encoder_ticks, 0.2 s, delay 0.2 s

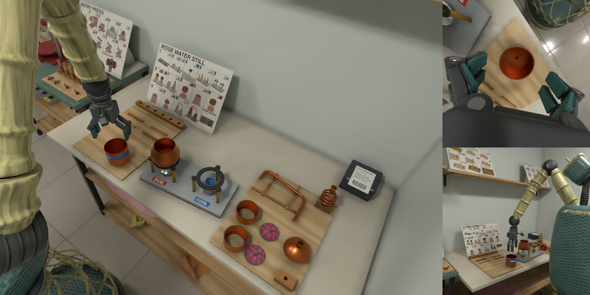R joints 149 -5 25 126 -19 -26 17, 547 -6 153, 0 0 -100, -42 91 0, 106. Torso joints 589. Base. Camera 30 -694 913, 63 28 -72, 46 -89 5
3746,1988,2335,3477,1827,1757,2245,106,589,0,0,2048

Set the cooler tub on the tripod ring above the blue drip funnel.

3729,1977,2330,3477,1828,1781,2249,109,589,0,0,2048
